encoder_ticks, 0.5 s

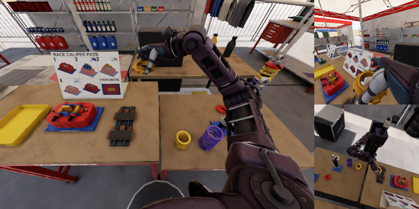R joints 71 48 -38 110 81 -68 62, 521 -83 1176, 1 73 -69, 99 10 13, 81, tips 6 -4 104, 21 112 91, 3 104 102, -13 93 99, -32 81 88. Torso joints 654. Base. Head -17 48. Camera 127 -26 1374, 64 -20 -74, -30 -96 0
2853,2591,1613,3294,2966,1277,2749,81,6,-4,104,21,112,91,3,104,102,-13,93,99,-32,81,88,654,0,0,2048,1853,2589

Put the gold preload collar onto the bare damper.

2850,2596,1618,3296,2969,1278,2748,81,-1,26,104,20,111,91,3,103,102,-11,77,102,-28,71,91,654,-3,-11,2047,1853,2589
